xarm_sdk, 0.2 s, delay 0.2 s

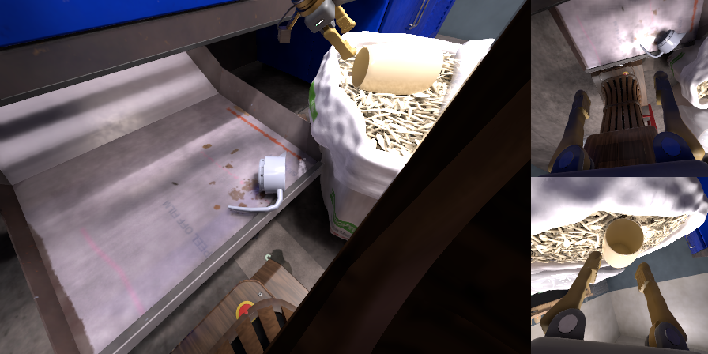R 375 -553 602, -33 -72 -62, 58 -67 47, 56. L 423 -82 754, 0 0 -100, 0 -100 0, 100. Camera 137 -55 755, 44 -46 -77, -71 -70 1
right.set_servo_cartesian([375.3, -553.4, 601.9, 142.9, 39.5, 15.4])
right.set_gripper_position(473)
left.set_servo_cartesian([423.0, -81.9, 753.6, 180.0, 0.0, 0.0])
left.set_gripper_position(850)

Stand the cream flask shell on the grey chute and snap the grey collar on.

right.set_servo_cartesian([394.7, -621.2, 565.4, 126.8, 54.2, 12.4])
left.set_servo_cartesian([423.0, -82.0, 753.5, 180.0, 0.0, 0.0])
